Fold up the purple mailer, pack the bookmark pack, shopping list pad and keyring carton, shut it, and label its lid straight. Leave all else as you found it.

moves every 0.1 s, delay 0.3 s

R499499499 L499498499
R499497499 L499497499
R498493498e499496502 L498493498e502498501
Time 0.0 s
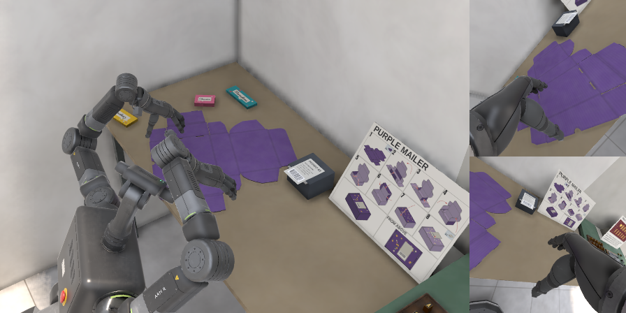C542 R484791535500600500596500526096t515488623i521606624m504606625r487607622l472604602e486765457 L441814632500600500404500474096t515512623i521394624m504394625r487393622l472396602e366823628

R497487498501500499500e498491501 L498487498500500499500e501493502
R496482498e496484500 L498481498e499486501
R497479498500500499500e495480499 L497479498501500499500e497480500
R498476498e493476499 L498475499e496476500
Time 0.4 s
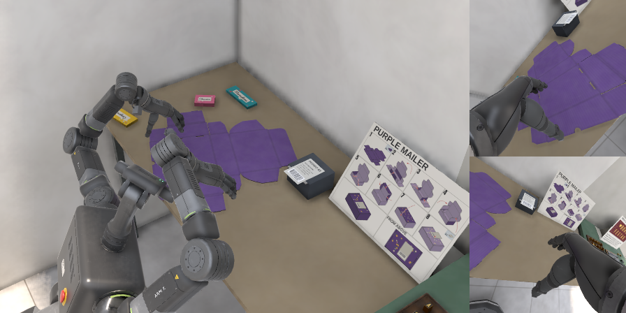C542 R484789535500600500596500526096t515488623i521606624m504606625r487607622l472604602e486764457 L440813632500600500404500474096t515512623i521394624m504394625r487393622l472396602e367823629

R499473498e492475499 L499472499e497472500
R499471498e491475499 L500471499e498471501
R500472499e491476499 L500472498e497472500
R500477499e492477499 L500476499e495475499
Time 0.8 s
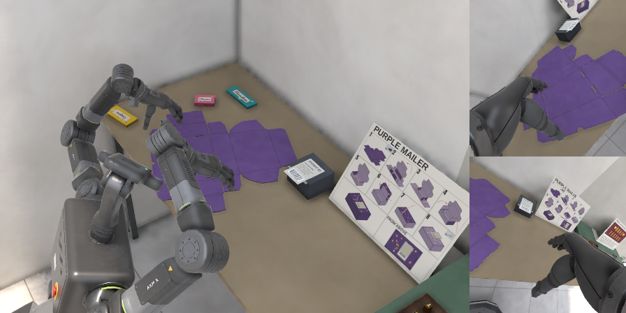C542 R483780535501600500596499526096t515488623i521606624m504606625r487607622l472604602e483756456 L440803632501600501404502474096t515512623i521394624m504394625r487393622l472396602e366816629

R499478499e493477499 L499477499e493475498
R499476498e492476498 L499476499e493473498
R499476499e492476498 L499476498e493473498
R500477499e492477499 L500477498e493474498
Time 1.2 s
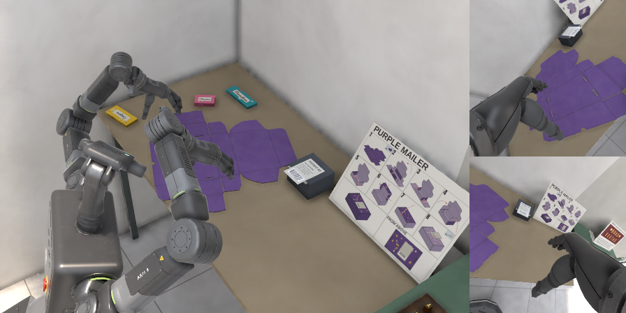C542 R483769535501600500596499526096t515488623i521606624m504606625r487607622l472604602e480746455 L440793632501600500403501474096t515512623i521394624m504394625r487393622l472396602e365804629

R500478499e493478499 L500477499e494475498
R500477499e493477499 L500477499e494474499
R500476499e492476499 L500475499e494473498
R500477498e492476499 L500476499e493473498
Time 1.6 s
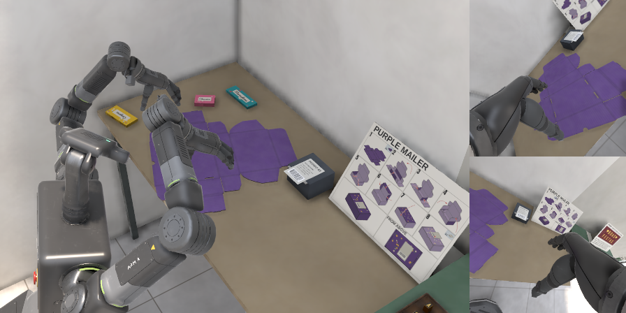C542 R483760535501600500596499526096t515488623i521606624m504606625r487607622l472604602e477736454 L440784632501600500403501474096t515512623i521394624m504394625r487393622l472396602e363793629

R500479498e493478499 L499479499e493475498
R500480499e494479500 L500480499e494476498
R500479499e494479500 L500478499e495475499
R500478499e494478501 L501476499500500500500e496474499
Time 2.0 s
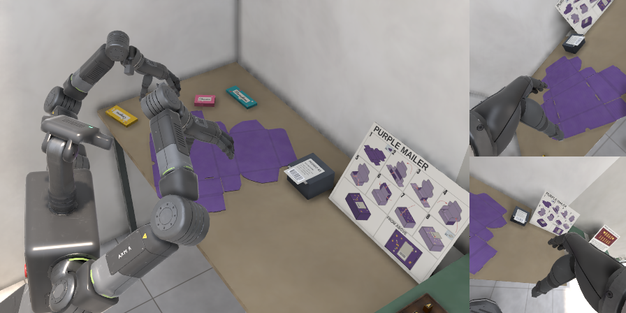C542 R483751535501600500596499526096t515488623i521606624m504606625r487607622l472604602e474727453 L440775632501600500403501474096t515512623i521394624m504394625r487393622l472396602e360781628

R501477499e494478500 L501477498e496473499
R501477499e494478501 L500476498e495474499
R501478499e494478501 L500478499e495475499
R500479499e495479501 L500477499e496475499
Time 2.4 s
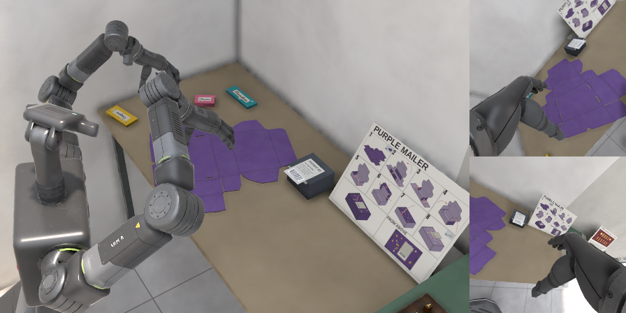C542 R483742535501600500596499526096t515488623i521606624m504606625r487607622l472604602e471718453 L440766632501600500403501474096t515512623i521394624m504394625r487393622l472396602e359771628

R501479499e495479501 L501478499e497475499
R501479499e495479501 L501478499e497475499
R501479499e496480501 L501479499e497476499
R501479499500500501500e497480501 L501479499e497476499
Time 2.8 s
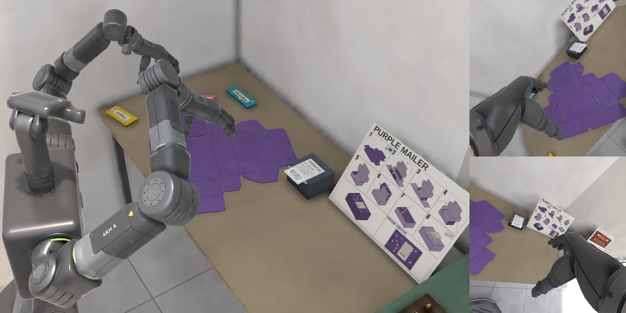C542 R483734535501600500596499526096t515488623i521606624m504606625r487607622l472604602e469709452 L440757632501600500403501474096t515512623i521394624m504394625r487393622l472396602e357760627

R501480499e497480501 L501480499500500501500e497477499
R501483499e498481501 L500483499e497479499
R501487498e499485500 L500487499e497484499
R501492498e500490501 L501491499e498491499
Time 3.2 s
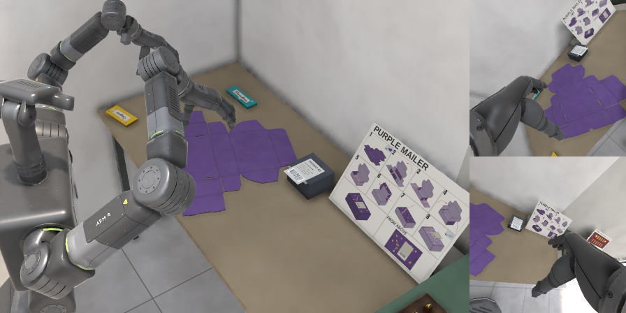C542 R484726535501600500596499526096t515488623i521606624m504606625r487607622l472604602e468701452 L440750632501600500403501474096t515512623i521394624m504394625r487393622l472396602e356750627

hold
hold
hold
hold
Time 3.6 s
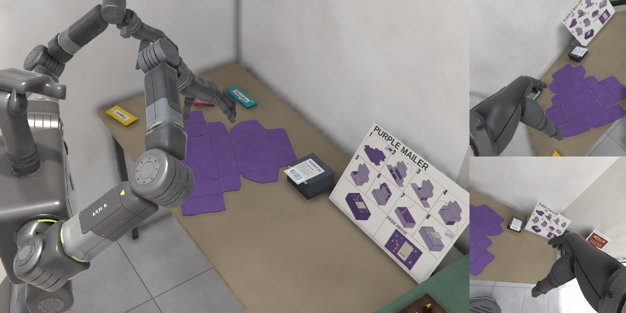C542 R484721535500600500596500526096t515488623i521606624m504606625r487607622l472604602e467695452 L440745632500600500403500474096t515512623i521394624m504394625r487393622l472396602e355742627

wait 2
L500498500
L500499506499498498500
L500499517499495496500
L499501530498492494500
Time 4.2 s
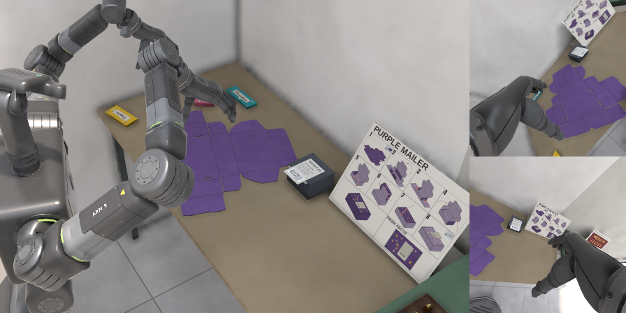C542 R484721535500600500596500526096t515488623i521606624m504606625r487607622l472604602e467695452 L441745633500600500403500474096t515512623i521394624m504394625r487393622l472396602e355742627

L498505544497490492500
L497511556497487490500e500528498
R500499499 L495520565496485489500e505533498
L494531569496483490500e509536497
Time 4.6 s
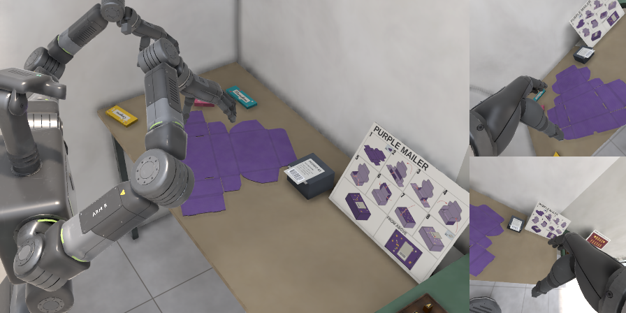C542 R484721535500600500596500526096t515488623i521606624m504606625r487607622l472604602e467695452 L441745637504600499405503470096t515512623i521394624m504394625r487393622l472396602e354745626

L493546571495483493500e512538495
L495559568495483495500e520538495
L501572560495484498500e527539493
L508582547496487501500e534537492
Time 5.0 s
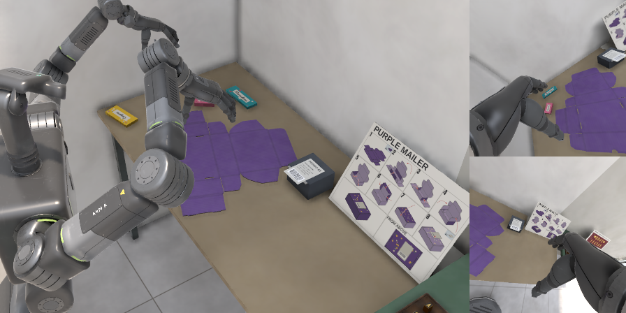C542 R484721535500600500596500526096t515488623i521606624m504606625r487607622l472604602e467695452 L440751661518598495413513452096t515512623i521394624m504394625r487393622l472396602e356757626

L517587533497491504500e539533490
L525587518497494507500e543527489
L532583505498498509500e546521489
L536574494500501511500e546515488
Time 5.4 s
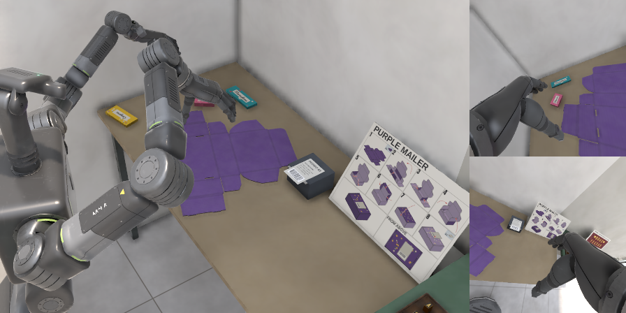C542 R484721535500600500596500526096t515488623i521606624m504606625r487607622l472604602e467695452 L439781690525597491428512431096t515512623i521394624m504394625r487393622l472396602e366772623

L538563486502504511500e545510488
L538550482503506510500e542504488
L534539480503507509500e537500489
L528527482503506508500e530498491
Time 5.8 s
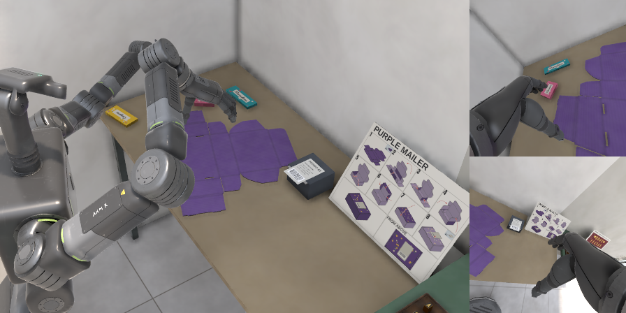C542 R484721535500600500596500526096t515488623i521606624m504606625r487607622l472604602e467695452 L450816694514598487430501428096t515512623i521394624m504394625r487393622l472396602e384781619

L521518485503505506500
L514510490502504504500
L506503494
hold
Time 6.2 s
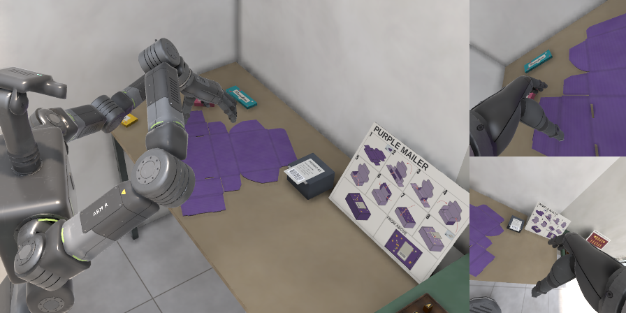C542 R484721535500600500596500526096t515488623i521606624m504606625r487607622l472604602e467694452 L464833687499599490425493435096t515512623i521394624m504394625r487393622l472396602e399781614

L499499498
hold
L500498498
hold
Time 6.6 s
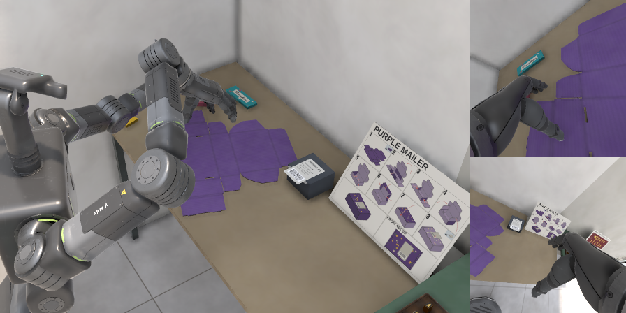C542 R484721535500600500596500526096t515488623i521606624m504606625r487607622l472604602e467695452 L467836685495600491423491437096t515512623i521394624m504394625r487393622l472396602e403781613

hold
L499497498
L498496497
hold
hold
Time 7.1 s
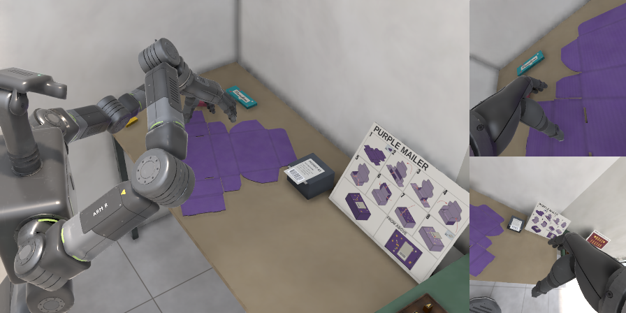C542 R484721535500600500596500526096t515488623i521606624m504606625r487607622l472604602e467695452 L467836685496600491423491437096t515512623i521394624m504394625r487393622l472396602e403781613

hold
L498509496501500500500
L496519494
L496521494
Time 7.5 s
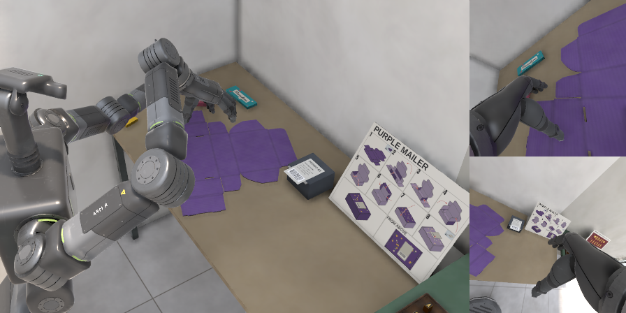C542 R484721535500600500596500526096t515488623i521606624m504606625r487607622l472604602e467695452 L467836684496600491423491437096t515512623i521394624m504394625r487393622l472396602e402781613

L497512496
L498505497
hold
hold
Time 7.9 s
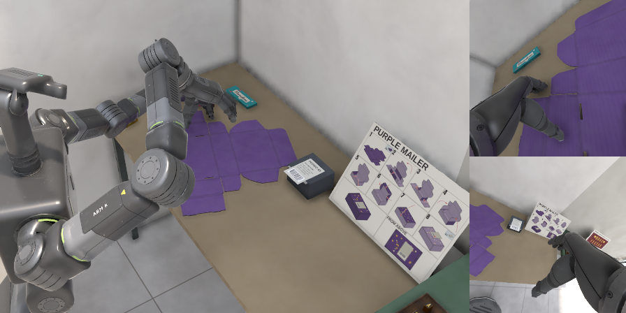C542 R484721535500600500596500526096t515488623i521606624m504606625r487607622l472604602e467695452 L466843683496600492423491437096t515512623i521394624m504394625r487393622l472396602e401784612

hold
L499501499
L499503499
hold
L499503498
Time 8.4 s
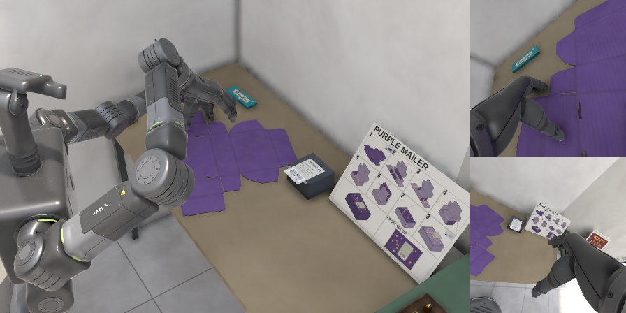C542 R484721535500600500596500526096t515488623i521606624m504606625r487607622l472604602e467695452 L466844683496600492423492437096t515512623i521394624m504393625r487393622l472396602e401785612

hold
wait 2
L496500495499501501500m500498501
L492499490499502502500
L487498483499500501500
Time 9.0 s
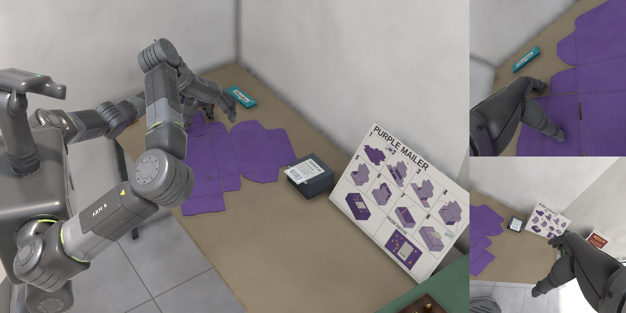C542 R484721535500600500596500526096t515488623i521606624m504606625r487607622l472604602e467695452 L466844683497600493423493437096t515512623i521394624m504395625r487393622l472396602e401785612

L484499476499497501500
L482499472499496501500m500503501
L483499472499496501500m500504501
L483499472499496501500
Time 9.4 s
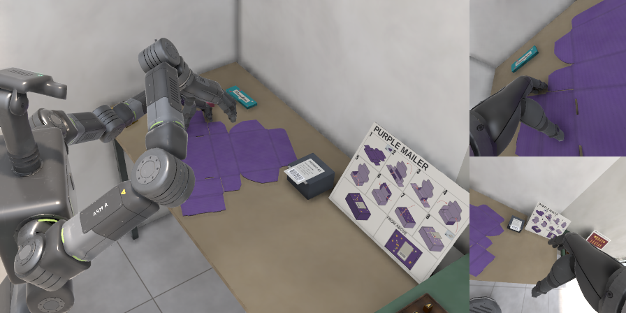C542 R484721536500600500596500526096t515488623i521606624m504606625r487607622l472604602e467695452 L464844680496600493422493438096t515512623i521394624m504390625r487393622l472396602e395789611

L484499473499495500500m500504500
L484499472499495500500
L485499471499495500500m500503500
L486499471499496501500
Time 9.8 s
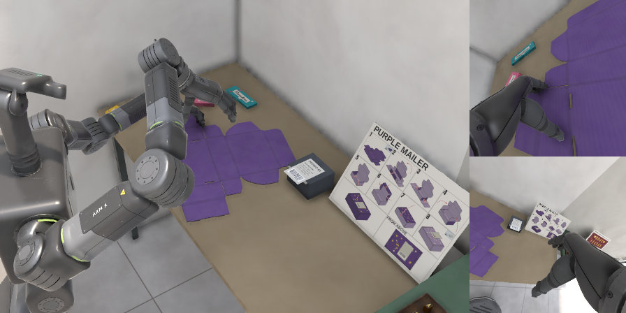C542 R484721535500600500596500526096t515488623i521606624m504606625r487607622l472604602e467695452 L458843671496600493425493434096t515512623i521394624m504392626r487393622l472396602e382798607

L488499472499496501500
L489500472499496501500
L489500471499496500500m501502500
L490500470499496500500m501501500
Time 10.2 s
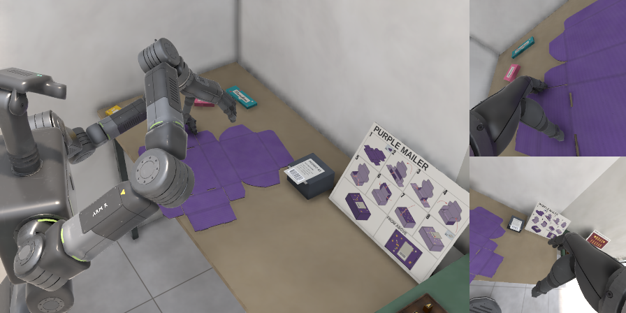C542 R484721535500600500596500526096t515488623i521606624m504606625r487607622l472604602e467695452 L452843659497600493431492428096t515512623i521394624m504394625r487393622l472396602e372804601

L490500470499495501500
L491500472499496501500
L492500475499496500500
L495500482
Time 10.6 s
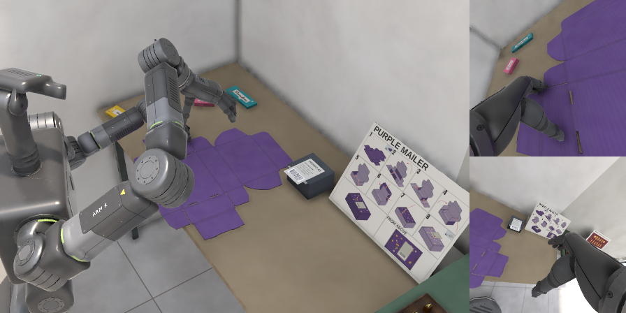C542 R484721535500600500596500526096t515488623i521606624m504606625r487607622l472604602e467695452 L447843647497600492435492424096t515512623i521394624m504394625r487393622l472396602e365809595

L498500490
L499500496500500501500
hold
Lm500502501
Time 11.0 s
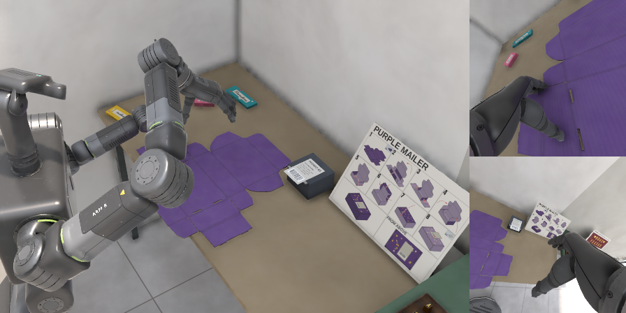C542 R484721535500600500596500526096t515488623i521606624m504606625r487607622l472604602e467695452 L444843638498600492440492421096t515512623i521394624m504393625r487393622l472396602e361812590

hold
hold
L508485488499507500500
L518472474500514500500m500503501
L530474460500523499500m500501500
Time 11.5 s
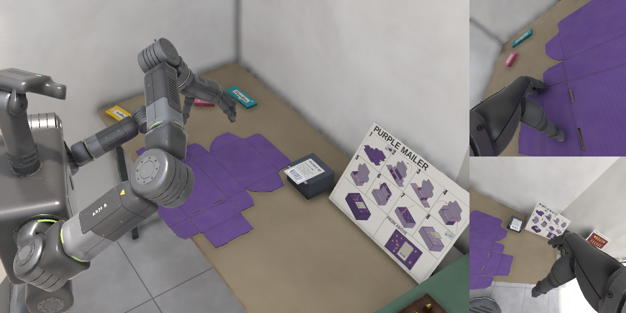C542 R484721535500600500596500526096t515488623i521606624m504606625r487607622l472604602e467695452 L444843637498600492440492421096t515512623i521394624m504393625r487393622l472396602e361812590

L536487450500529498500t500498501i500503501m500502500r500503500l500502501
L539495444500532498500t500492501i500508501m500507499r500508500l500506503
L540496443501532498500t500488501i500511501m500511499r500512500l500508504
L541496443500532498500t500487501i500511500m500511500r500512500e529501500
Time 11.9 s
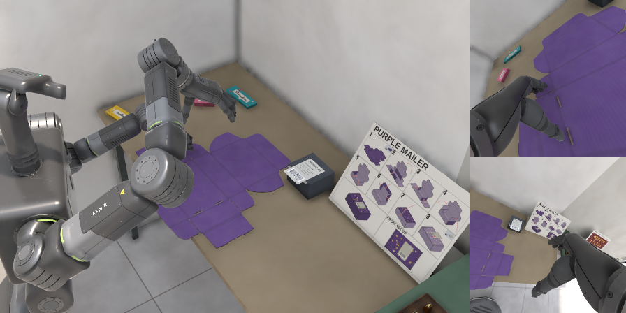C542 R484721535500600500596500526096t515488623i521606624m504606625r487607622l472604602e467695452 L452836626496600492423492436096t515512623i521394624m504396626r487393622l472396602e363811592

L541497443500533498500t500489503i500504501m500500501r500504500e533501498
L541497443500533497500t500506499i500501500m500502500r500501500l500504502
L541496443500533497500t500505498i500502500m500503500r500502500
L540496443500532498500t500502498i500502499r500502500
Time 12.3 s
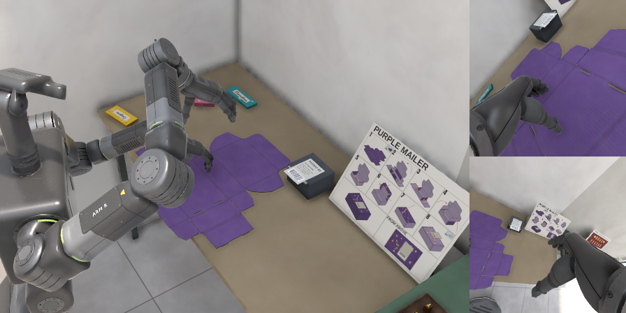C542 R484721535500600500596500526096t515488623i521606624m504606625r487607622l472604602e467695452 L468835603495600495403494476076t515498627i521408626m504407625r488407622l472404606e372811593

L540496443500532498500t500495500i500501500m500501500
L540497443500532497500t500480501i500511500m500507499
L540496443500532497500t500500499i501500500m500500499
L540496443500532497500t500503499i500499500m500499500
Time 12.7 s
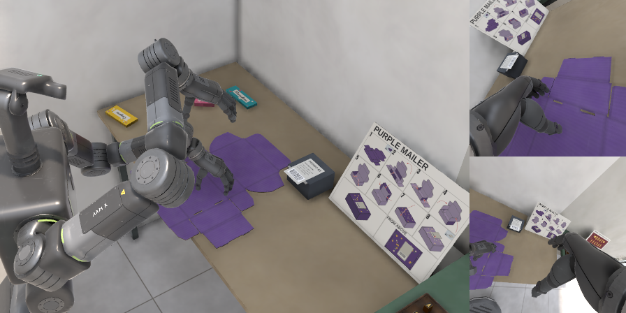C542 R484721535500600500596500526096t515488623i521606624m504606625r487607622l472604602e467694452 L485834581496600498402496522077t515501625i521409625m504409626r488408622l472407608e388810592

L540496443500533497500t500507499i500494500e555484472
L540496443500532497500
L536496447500530498500
L522496466500519498500
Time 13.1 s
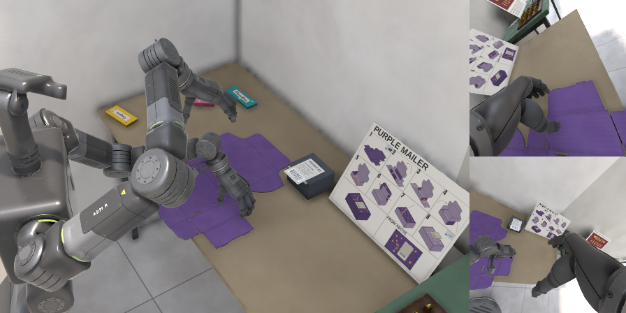C542 R484721535500600500596500526096t515488623i521606624m504606625r487607622l472604602e467694452 L502833558498600500422499563071t515497625i521411626m504410625r488408622l472407608e409805586

L508497486
L500499498500501499500
hold
hold
